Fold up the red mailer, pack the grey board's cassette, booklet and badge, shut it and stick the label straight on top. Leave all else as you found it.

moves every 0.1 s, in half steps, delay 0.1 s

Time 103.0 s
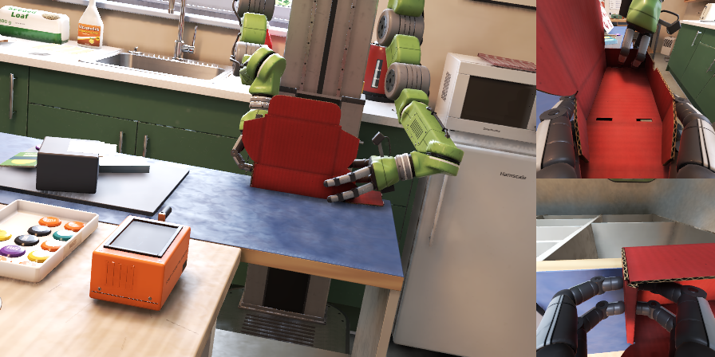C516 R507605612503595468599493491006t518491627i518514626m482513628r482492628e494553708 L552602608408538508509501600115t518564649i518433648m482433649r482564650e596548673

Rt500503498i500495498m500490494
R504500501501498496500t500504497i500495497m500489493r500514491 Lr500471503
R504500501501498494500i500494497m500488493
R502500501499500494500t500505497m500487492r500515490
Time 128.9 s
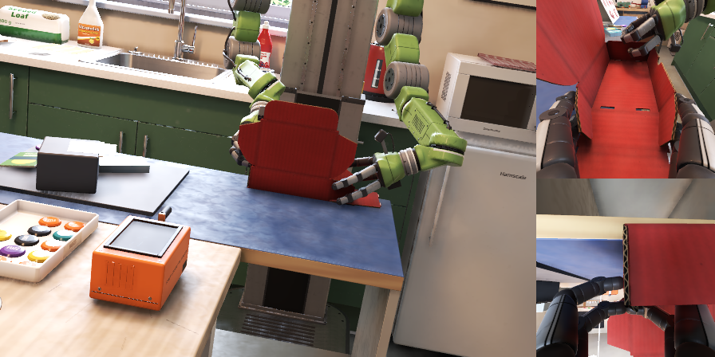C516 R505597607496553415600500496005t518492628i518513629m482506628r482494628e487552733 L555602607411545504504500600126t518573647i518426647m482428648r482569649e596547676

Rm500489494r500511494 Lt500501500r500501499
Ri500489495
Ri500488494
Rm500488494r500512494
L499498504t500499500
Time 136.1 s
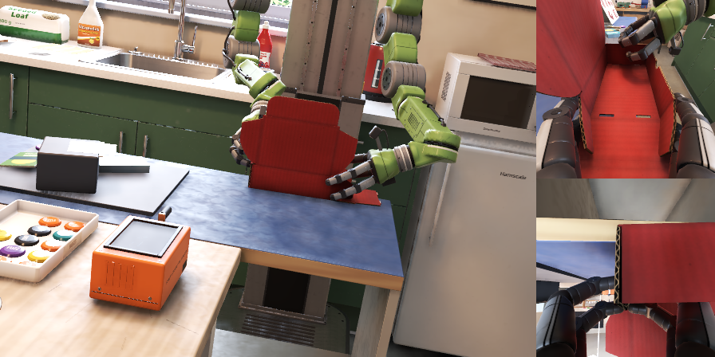C516 R506596608496553415600500496019t518484630i518519629m482513629r482488629e486552734 L552601609411545503504500600124t519572648i518432649m482434650r482567649e595548679

Rt500501501i500503502m500502501 Li500501500m500502500
Ri500502501 Lm500501500
hold
Ri500499500r500499500
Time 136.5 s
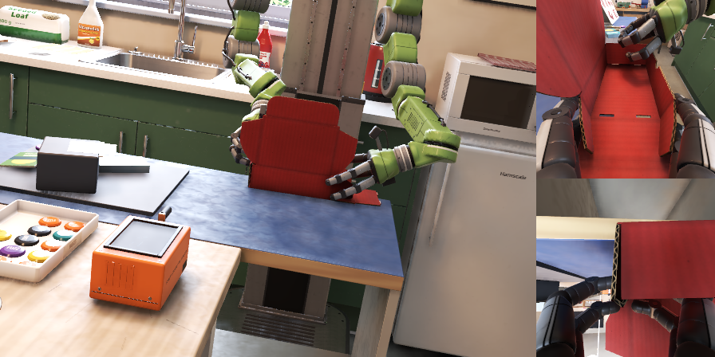C516 R506596608496553415600500496023t518484631i518523631m482515630r482485630e486552734 L552601609411545503504500600123t518571647i518432649m482434649r482567649e595548679

hold
Ri500498500 Lt500501500i500499500m500498500r500501500
Lt500501500i500501501m500497500r500501500
Rt500501499i500497499m500498499r500503499 Lt500499500i500503502m500497500r500499500
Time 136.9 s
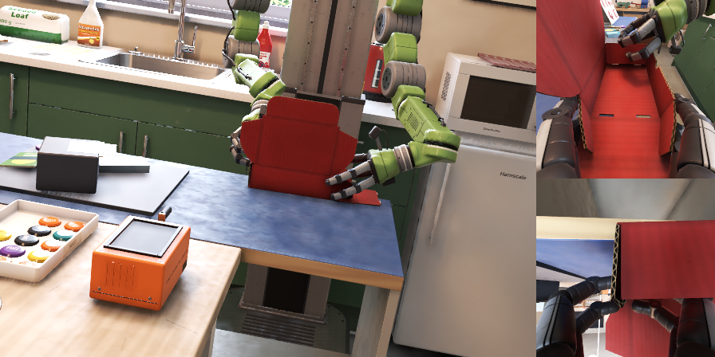C516 R506596608496553415600500496022t518484631i518523631m482515630r482484630e486552734 L552601609411545503504500600125t518572647i518430649m482432649r482568649e595548679

Rt500503498i500494497m500495498r500505498 Lt500499500m500499500r500499500
Ri500496498m500496499r500504499 Lm500501500
Li500501501
Li500498500
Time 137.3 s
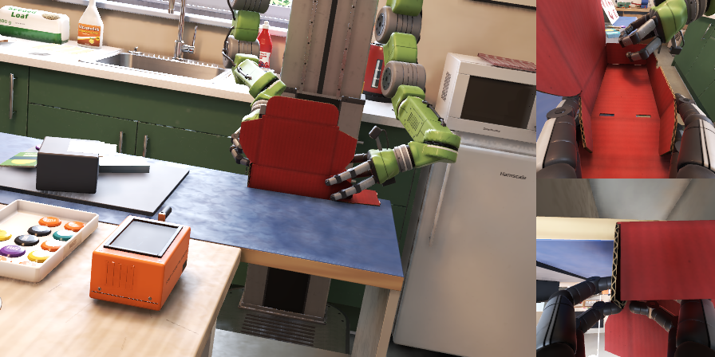C516 R506596608496553415600500496019t518486630i518521630m482511629r482488629e486552734 L552601609411545503504500600125t518572647i518431650m482432649r482567649e595548679

Rt500501500 Li500496499
Li500496498
Li500495497
Rt500502500
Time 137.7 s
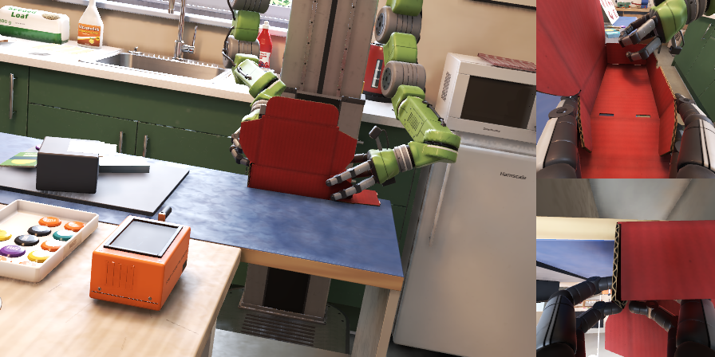C516 R506596608496553415600500496019t518486630i518520630m482511629r482488629e486552734 L552601609411545503504500600126t518572647i518425648m482432649r482567649e595548679

Ri500498500
Rt500501500m500501501r500499501 L500498502
Ri500499500 Li500506503
Lm500501500
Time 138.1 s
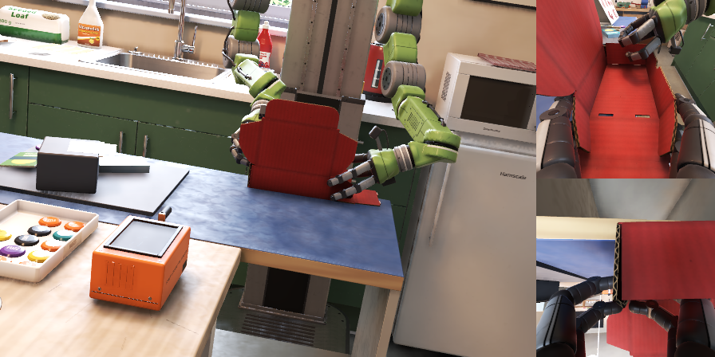C516 R506596608496553415600500496018t518486631i518520630m482512630r482488630e486552734 L552601609411545503504500600126t518572647i518423646m482432649r482567649e595548679

Ri500498499 Li500508503m500502500
Rt500504498i500494498m500496498r500505498 Li500511504m500501500
R499502502500502500500t500507496i500489495m500491495r500510495 Li500511504
Rt500509495i500486494m500488493r500512493 Li500511503
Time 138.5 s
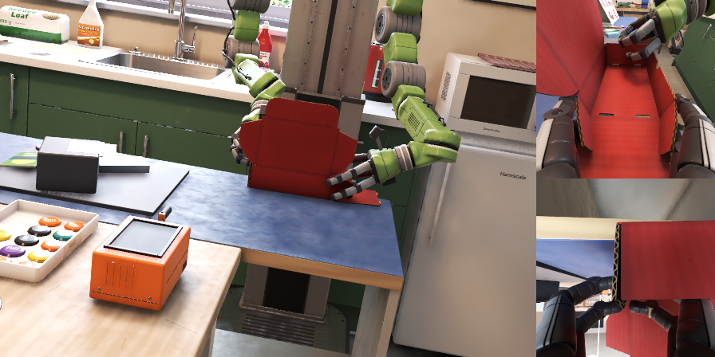C516 R506596608496553415600500496014t518488630i518518630m482509628r482491628e486552734 L552601609411545503504500600126t518572647i518429649m482433649r482567649e595548679

Ri500489495m500491495 Li500509503
R500500502t500508497i500491497m500492497r500508497 Li500506501
Rt501509495i500491496m500489494r500510494
Rt501511494i500488494m500487492r500513492
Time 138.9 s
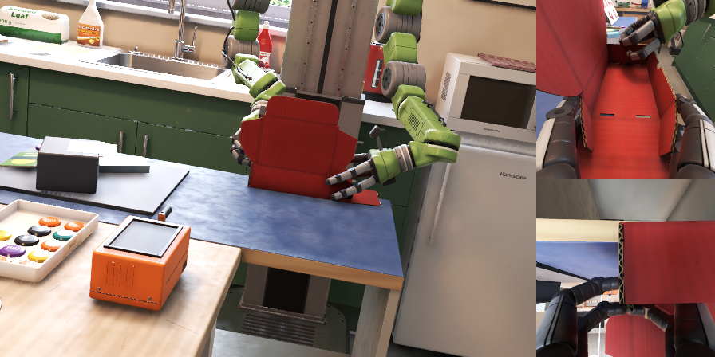C516 R505597608496553415600500495005t518491629i518512628m482506628r482494628e486552734 L552601609411545503504500600123t518573646i518433650m482433649r482567649e595548679

R500502502t500512492i500485491m500484489r500516489
Rt500513491i500483489m500482487r500518487
Rt500515489i500480487m500481485r500519485
Ri500479486m500480484r500520484
Rt500518488i500477485m500478483r500523483
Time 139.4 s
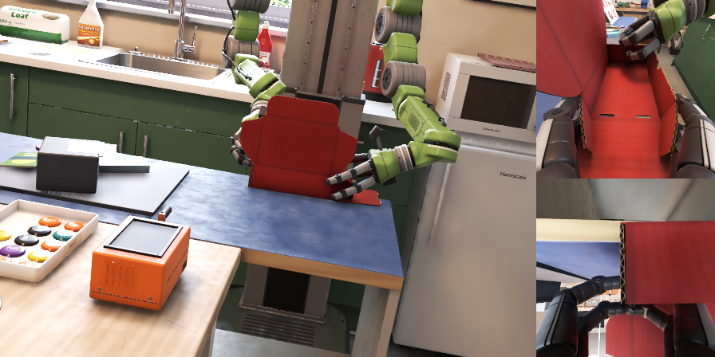C516 R505597608496553415600501495004t519492629i518512629m482505627r482495628e486552734 L552601609411545503504500600123t518573646i518433649m482433649r482567649e595548679

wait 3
R502504500
R502508500
R502512501
R500518502
R500524502
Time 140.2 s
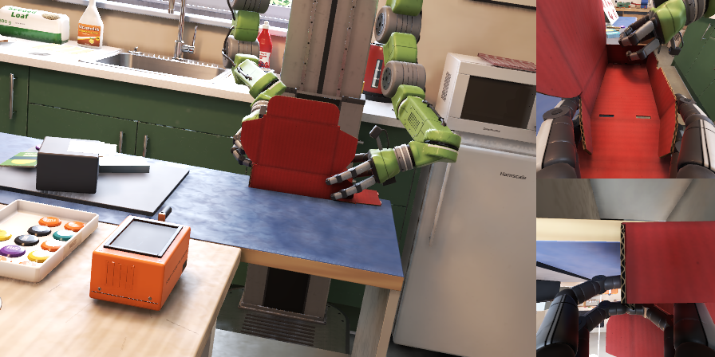C516 R506597608496552415600501496004t519492629i518512629m482506628r482495628e486552734 L552601610411545503504500600123t518573647i518433649m482433649r482567649e595547679

R500530502i500476482
R500534502 Li500498500
R499534502 Li500499500
Li500501501
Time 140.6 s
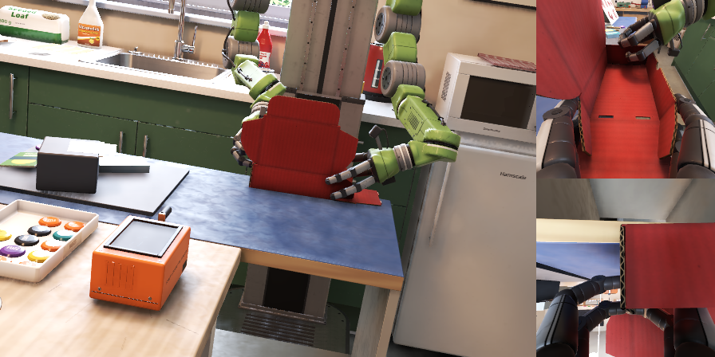C516 R506597608496552415600501496005t519492629i518512628m482506628r482495628e486552734 L552600610411545503504500600125t518572647i518432649m482432649r482567649e595548679

Li500501501m500500501
Li500502501m500501501
Li500502501
R499530502
Li500495498m500500499
hold
Lm500498498
Li500497499m500500499
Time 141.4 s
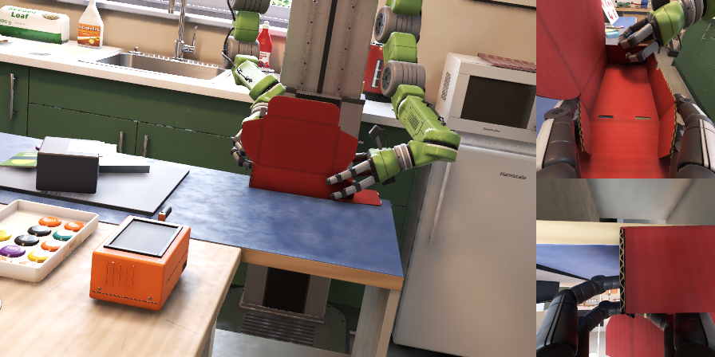C516 R506598608496552415600501496005t519492629i518512628m482506628r482495628e486552734 L552600610411545503504500600126t518572647i518427648m482432649r482567649e595548679

Li500499500
Li500501501m500501501
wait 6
L501504494
L500504492
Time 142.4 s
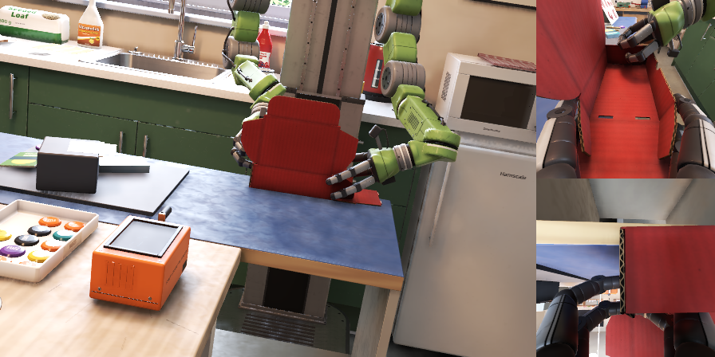C516 R506598608496552415600501496005t519492629i518512628m482506628r482495628e486552733 L552600610411545503504500600126t518572647i518426648m482432649r482567649e595548679

hold
hold
hold
R499520504t500509494i500487493m500487492r500513492
R500512508t500499500i500499500m500499500r500501500
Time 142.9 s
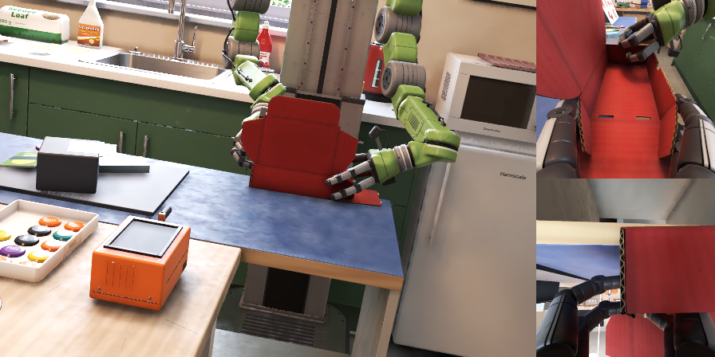C516 R506598608496552415600501496004t519492629i518512628m482506628r482495628e486552734 L552601610411545503504500600126t518573647i518426648m482432649r482567649e595548678

R500506508i500501500m500501500r500499500
R498500507t500498500i500502500m500502500r500499500
R497496505t500498500i500502500m500502500r500499500
R499492504t500497500i500502500m500503500r500498500 Li500499499
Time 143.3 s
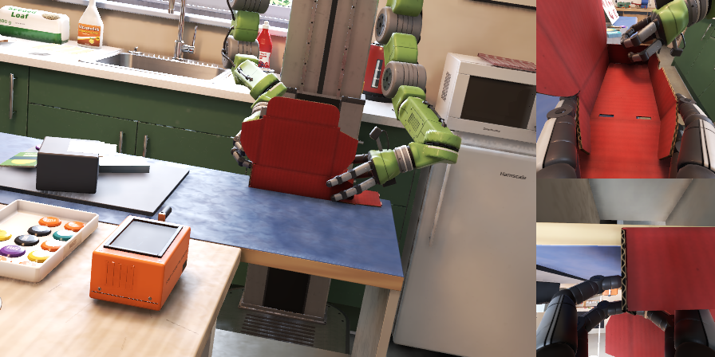C516 R506597609496553415600500495009t519489629i518514629m482507628r482493629e486552734 L552601609411545503504500600126t518572647i518426648m482432649r482567649e595548678

Rt500497499i500502499 L500500502i500497498
hold
Li500499499
Ri500499499 Li500503501
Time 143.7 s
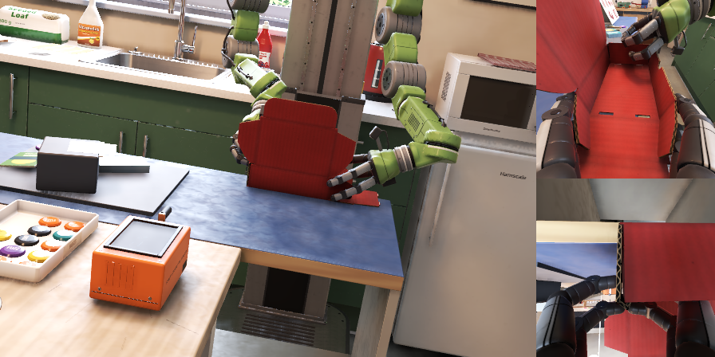C516 R506597609496553415600500495016t519485629i518518629m482509628r482491629e485552735 L552601609411545503504500600126t518572647i518423646m482432649r482567649e595548678

Li500504502
Ri500498499 Li500503502
Rt500501500 Li500502501m500499500r500501500
Rt500502500 Lt500501500m500497499r500503499
